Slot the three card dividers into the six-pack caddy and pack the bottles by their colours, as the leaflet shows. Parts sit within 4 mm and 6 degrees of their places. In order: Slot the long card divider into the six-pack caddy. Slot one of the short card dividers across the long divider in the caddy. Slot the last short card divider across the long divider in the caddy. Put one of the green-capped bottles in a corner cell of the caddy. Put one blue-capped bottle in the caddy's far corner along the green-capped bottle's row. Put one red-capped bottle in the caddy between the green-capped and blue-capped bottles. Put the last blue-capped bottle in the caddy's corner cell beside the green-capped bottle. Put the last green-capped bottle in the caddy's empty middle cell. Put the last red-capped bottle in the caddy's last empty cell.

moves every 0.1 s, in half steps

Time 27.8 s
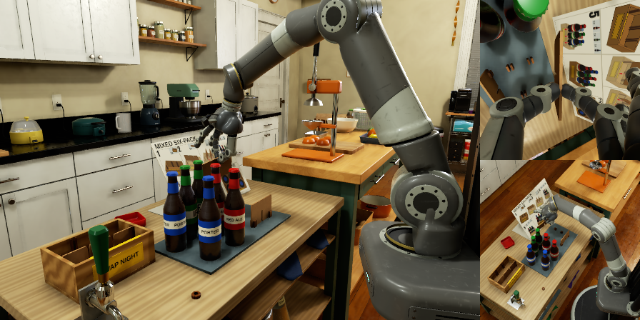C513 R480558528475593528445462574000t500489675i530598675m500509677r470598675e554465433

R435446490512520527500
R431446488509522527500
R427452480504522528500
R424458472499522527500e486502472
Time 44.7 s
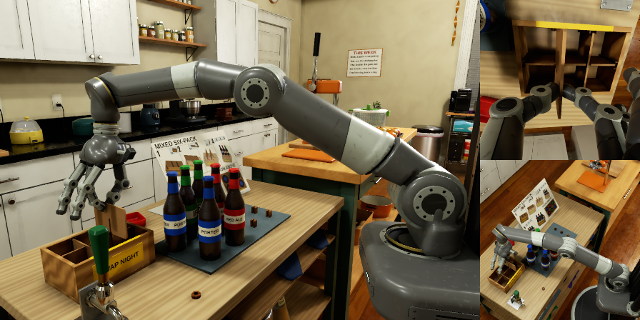C513 R412574456493599490444488418000t500489675i530595676m500510677r470595676e510502432

R500518500
R500524500
R500530500
R500536500
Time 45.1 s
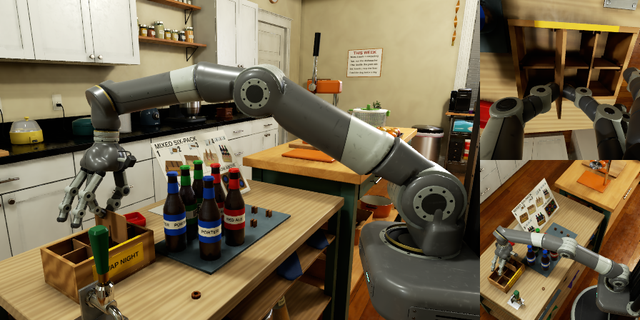C513 R412578455493599490444488418000t500489675i530595676m500510677r470595676e510503432

R502542501
R500544500
R500544500
R500538500
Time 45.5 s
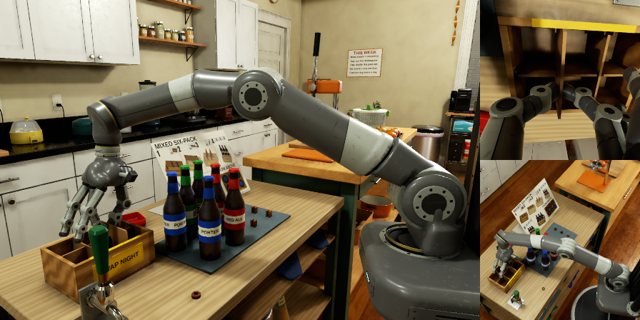C513 R412589456493599490444488418000t500489675i530595676m500510677r470595676e509505432

R500532500
R500522500
R500516500t500514493m500476488
R500510500t500505498m500492497
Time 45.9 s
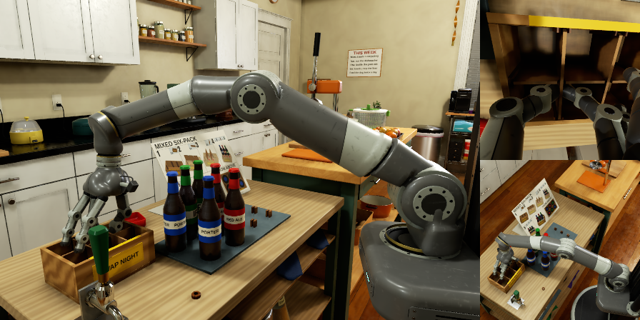C513 R412594456493599490444488418000t500489675i530595676m500510677r470595676e508506432

Rt500499500m500501500
Rt500498500m500502500
Rt500497500m500503500
Rt500496500m500503500
Rt500492500i500514493m500507500r500514493
